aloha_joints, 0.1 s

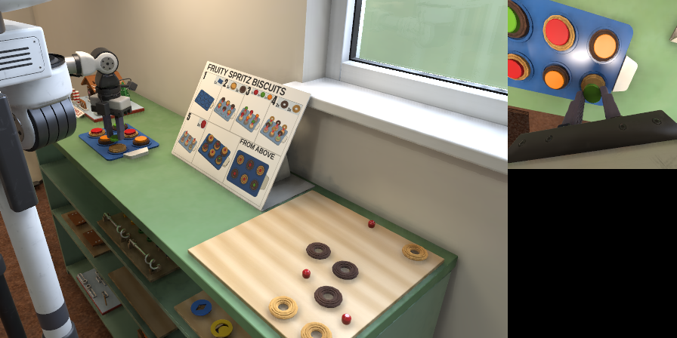R joints -100 91 90 118 90 90 145, 564 285 61, 0 1 -100, 29 -96 -1, 30. Torso joints 618. Camera -80 -787 560, 69 56 -46, 64 -77 0
[-1.748, 1.591, 1.568, 2.064, 1.564, 1.568, 2.527, 0.28, 0.618]

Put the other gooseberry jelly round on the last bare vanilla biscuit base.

[-1.746, 1.570, 1.606, 2.068, 1.601, 1.544, 2.520, 0.26, 0.618]
